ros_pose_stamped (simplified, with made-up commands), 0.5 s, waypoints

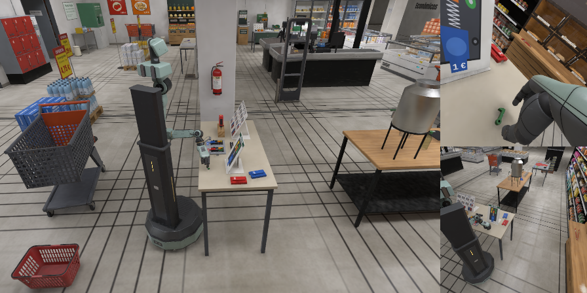R 77 -355 912, 0 0 -100, -69 -72 0, 33, tips 19 20 149, 20 92 150, 8 53 90, -13 48 80. Base. Camera -1421 -1208 2133, 77 37 -52, 43 -90 0
pose: {position: {x: 0.0770, y: -0.3546, z: 0.9121}, orientation: {x: -0.928, y: 0.372, z: 0.000, w: 0.001}}
gripper: {position: 0.0332}
thumb: {thumb_x: 0.0191, thumb_y: 0.0200, thumb_z: 0.1486}
index: {index_x: 0.0195, index_y: 0.0921, index_z: 0.1500}
middle: {middle_x: 0.0082, middle_y: 0.0526, middle_z: 0.0895}
ring: {ring_x: -0.0134, ring_y: 0.0483, ring_z: 0.0795}
base: {forward: 0.0000, left: 0.0000, turn_left: 0.000}

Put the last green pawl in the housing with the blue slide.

pose: {position: {x: 0.0852, y: -0.3629, z: 0.8929}, orientation: {x: -0.928, y: 0.372, z: 0.000, w: 0.001}}
thumb: {thumb_x: 0.0192, thumb_y: 0.0198, thumb_z: 0.1486}
index: {index_x: 0.0195, index_y: 0.0918, index_z: 0.1500}
middle: {middle_x: 0.0081, middle_y: 0.0526, middle_z: 0.0896}
ring: {ring_x: -0.0134, ring_y: 0.0483, ring_z: 0.0796}
base: {forward: 0.0001, left: 0.0000, turn_left: 0.000}
